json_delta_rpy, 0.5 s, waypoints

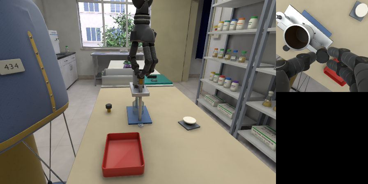R 507 191 240, 0 0 -100, 83 -55 0, 21, tips 0 -23 176, 15 20 177, -15 21 177. Base. Camera 626 -398 368, -20 92 -34, 97 22 2

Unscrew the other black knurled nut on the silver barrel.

{"arm": {"position": {"x": 0.7, "y": -0.4, "z": -1.8}, "rotation": {"roll": -0.3, "pitch": 0.0, "yaw": 36.6}, "grip": 0.04, "thumb": {"thumb_x": 0.0, "thumb_y": 3.4, "thumb_z": -0.8}, "index": {"index_x": 0.0, "index_y": 0.0, "index_z": -0.5}, "middle": {"middle_x": 0.0, "middle_y": -0.3, "middle_z": -0.3}}, "base": {"forward": 0.0, "left": -0.1, "turn_left": 0.0}}
